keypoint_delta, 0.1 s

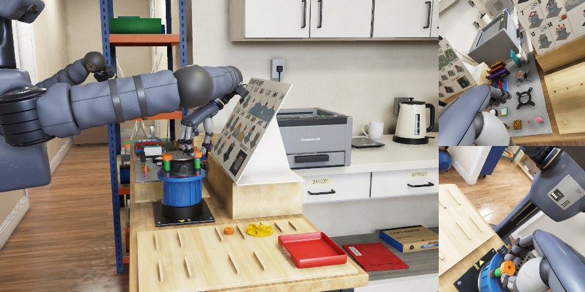R -63 252 1159, -3 100 0, -87 -3 -48, 18, tips 15 31 124, 24 64 125, 6 63 125, -10 43 56, -22 42 51. L -320 207 1515, 0 100 0, -85 0 -53, 96, tips 15 12 123, 21 -106 124, 4 -106 125, -13 -107 122, -28 -104 102. Base. Camera 446, 0 20 98, 100 1 0

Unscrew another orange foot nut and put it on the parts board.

R496499503483500495523501493t499511497i499495499m500495498r500500499l501499500 L499500500500499501500499501 B500500500
